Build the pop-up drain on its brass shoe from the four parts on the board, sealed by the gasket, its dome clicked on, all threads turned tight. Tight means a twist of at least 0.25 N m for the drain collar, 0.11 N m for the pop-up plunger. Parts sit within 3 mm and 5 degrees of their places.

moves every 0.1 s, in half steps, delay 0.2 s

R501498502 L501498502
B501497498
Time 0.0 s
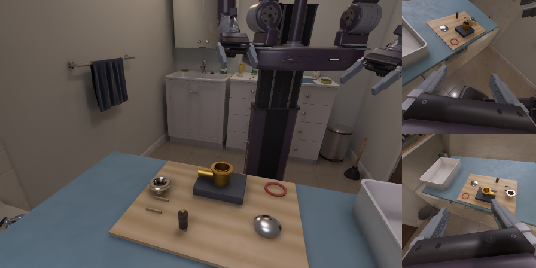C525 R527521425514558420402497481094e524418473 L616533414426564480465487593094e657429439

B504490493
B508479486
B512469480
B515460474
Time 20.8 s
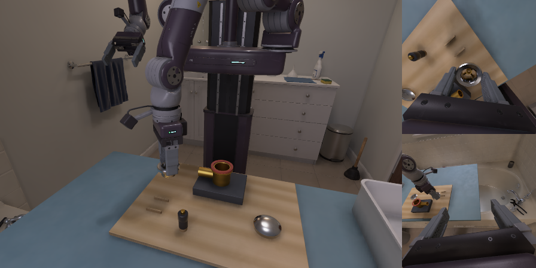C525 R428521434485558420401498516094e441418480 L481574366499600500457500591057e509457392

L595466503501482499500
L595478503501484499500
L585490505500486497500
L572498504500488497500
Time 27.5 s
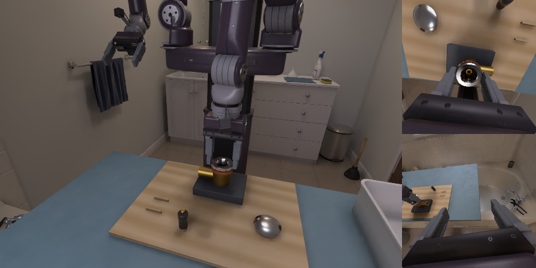C525 R428521434485558420401498517094e441418480 L513575367500600500405500531057e524451385

L503498500500452500500
L503498500499412501500
L501498501500394500500
L501498501500390500500
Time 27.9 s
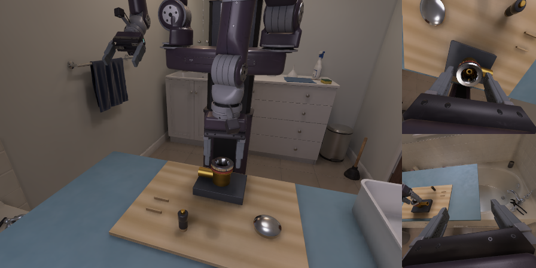C525 R428521434485558420401498517094e441418480 L513575367500600500400500506068e524451385

L501498501500392500500
L501498501500392500500
L501498501500392500500
L501500501500392500500
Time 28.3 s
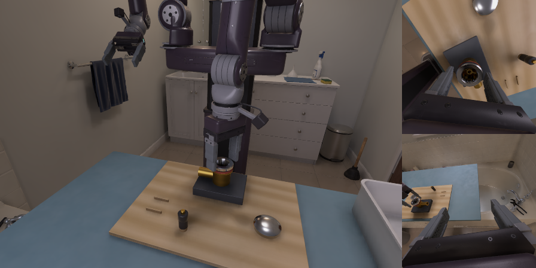C525 R428521434485558420401498517094e441418480 L513575367500600500436500423068e524451385

L503500500501392501500
L503498500501392501500
L501498501500390500500
L501498501500390500500
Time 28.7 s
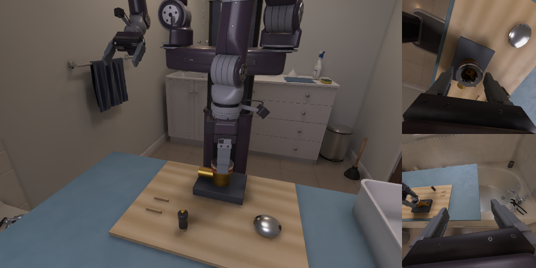C525 R428521434485558420401498517094e441418480 L513575367500600500512500401068e524451385

L501498501500392500500
L503498503500392500500
L503498503499392501500
L501498501499392501500
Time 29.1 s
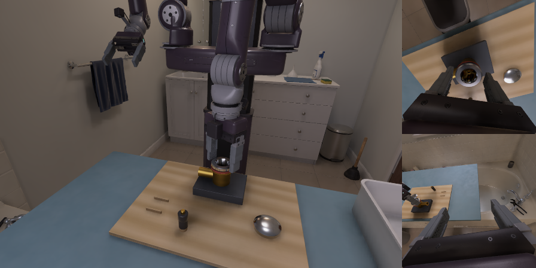C525 R428521434485558420401498517094e441418480 L513575367501600500575500434068e524451385

L501500501501392501500
L501500501501392501500
L501498501500392500500
L501498501500392500500
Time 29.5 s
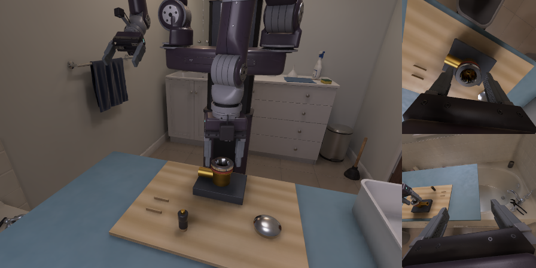C525 R428521434485558420401498517094e441418480 L513575367500600501598500521068e524452385

L501498501499390501500
L503498500499390501500
L501498501501392501500
L501500501501394501500
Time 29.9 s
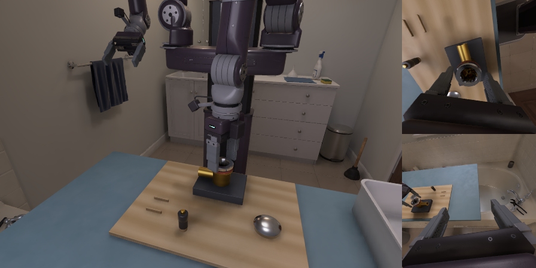C525 R428521434485558420401498517094e441418480 L513575367500600500550500586068e524451385

L501500501500392500500
L503498503500392500500
L503498503500392500500
L503498500500398500500
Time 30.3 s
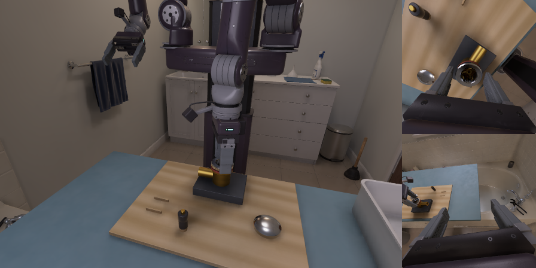C525 R428521434485558420401498517094e441418480 L513575367500600500472500596068e524451385

L503498500499436501500
L501498501499476501482
L501498501500496500500
L501498501500510500500
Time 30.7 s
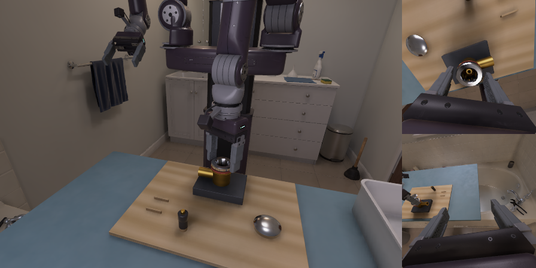C525 R428521434485558420401498517094e441418480 L513575367500600500429500570067e524451385

L501500501500548500500
L501500501500588500500
L501500501500606500500
L501500501500610500504
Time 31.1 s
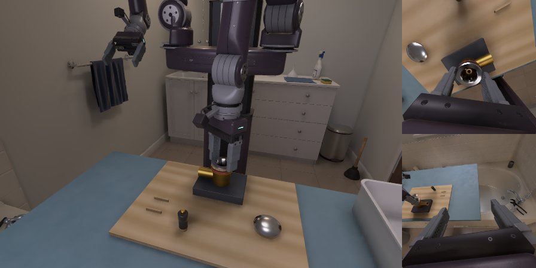C525 R428521434485558420401498517094e441418480 L513575367500600500458500591057e524451385

L501500501499610499500
L501500501500610500500
L500498503500608500500
L502498504500608500500
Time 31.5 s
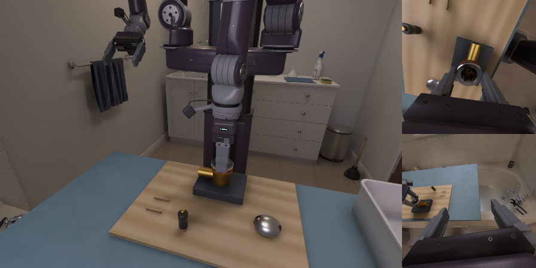C525 R428521434485558420401498517094e441418480 L513575367500600500538500592057e524452386

L502498504500610500500
L502498504500608500500
L502498504500608500500
L503498506500610500500
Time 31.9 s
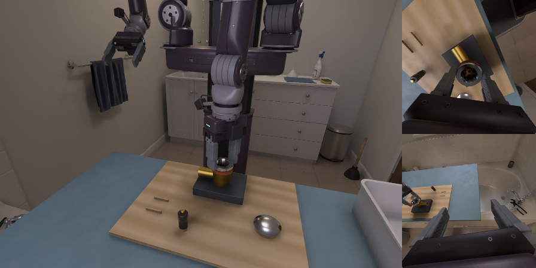C525 R428521433485558420401498517094e441418480 L513575367500600500594500534057e524452386

L504498504500610500500
L503498503501608499500
L503498503500608497500
L503500503499610499500
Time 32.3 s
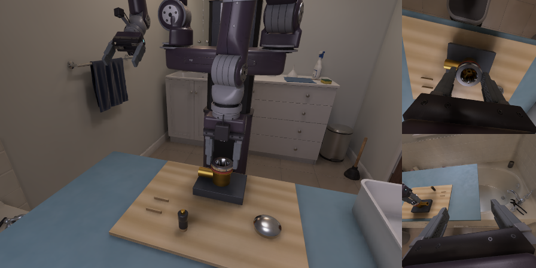C525 R428521434485558420401498517094e441418480 L513575367500600500589500454057e525452386

L503500503500610500500
L503500503500608500500
L503500503500608500500
L503500503499610499500
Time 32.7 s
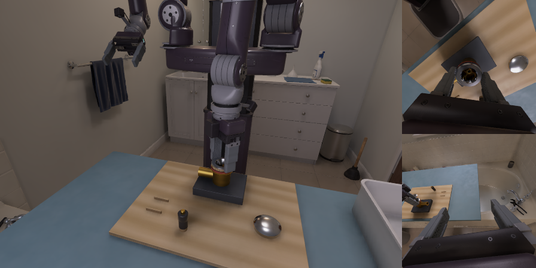C525 R428521434485558420401498516094e441418480 L513575367500600500526500403057e525452386

L503500503499610499500
L503500503500608500500
L503500503500608500500
L503500503500608500500
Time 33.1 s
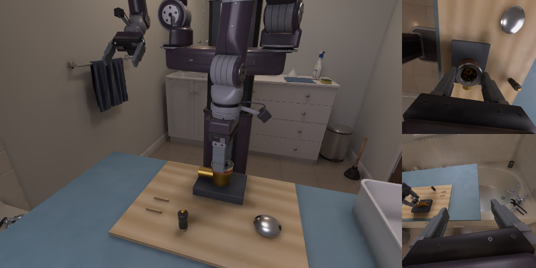C525 R428521434485558420401498517094e441418480 L513575367500600500446500416057e525452386

L503500503500610500500
L503500503499610499500
L503500503499610499500
L503500503500602500500
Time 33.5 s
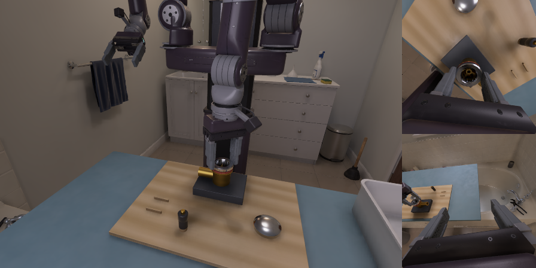C525 R428521434485558420401498517094e441418480 L513575367500600499401500483057e525452386

L503500503500562500500
L503498503500522500500
hold
hold
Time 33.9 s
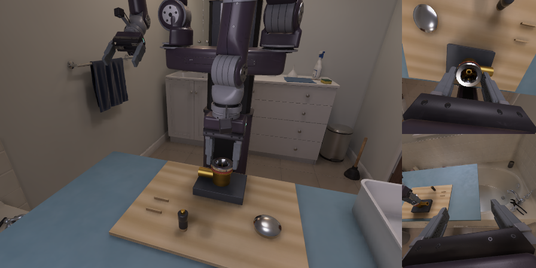C525 R428521434485558420401498517094e441418480 L513575367500600500405500532057e525452386

L503498503500498500511
L503498503500490500500
L503498500500452500500
L503500500500412500500
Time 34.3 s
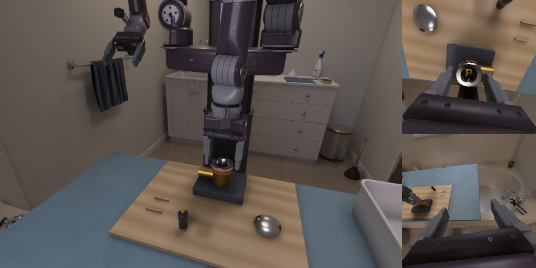C525 R428521434485558420401498517094e441418480 L513575367500600500404500529068e525452386

L501500501500394500500
L501498501501392501500
L501498501501392501500
L501498501500390500500
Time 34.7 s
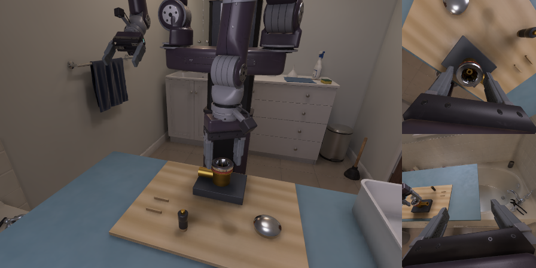C525 R428521434485558420401498517094e441418480 L513576367500600500410500457068e525452386

L501498501500392500500
L503498500500392500500
L503498500500392500500
L501498501500392500500
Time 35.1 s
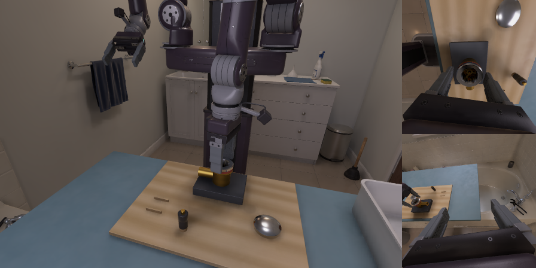C525 R428521434485558420401498517094e441418480 L513575367500600500471500404068e525452386

L501500501500392500500
L501500501500392500500
L501498501501392501500
L501498501500392503500
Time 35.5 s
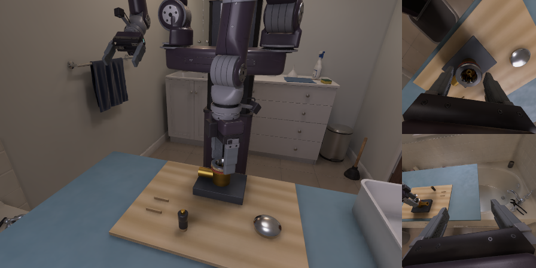C525 R428521434485558420401498517094e441418480 L513576367501600500550500414068e525452387

L503498503499392501500
L503498503500390500500
L501498501501390501500
L501498501501392501500
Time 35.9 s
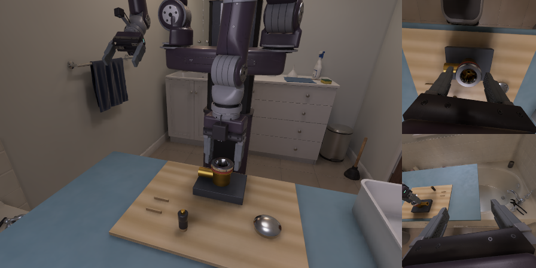C525 R428521434485558420401498517094e441418480 L513575367500600500598500479068e525452387

L501498501500392500500
L503500500500392500500
L501500501500392500500
L501498501500392500500
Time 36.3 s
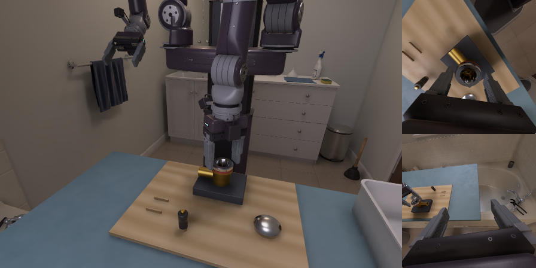C525 R428521434485558420401498517094e441418480 L513576367500600500582500558068e525452387

L501498501499392501500
L501498501499392501500
L501498501501392501500
L503498500501392501500
